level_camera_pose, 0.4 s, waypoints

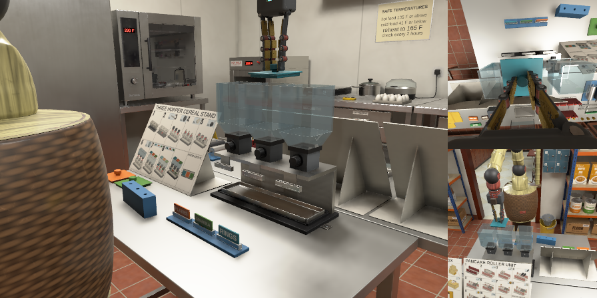R 135 7 948, 1 100 3, -66 -2 75, 26. Base. Camera 435, 0 24 97, 100 2 0
R534502487501600503434498575026 B500500500

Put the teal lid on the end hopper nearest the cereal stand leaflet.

R517502514500600505433496574017
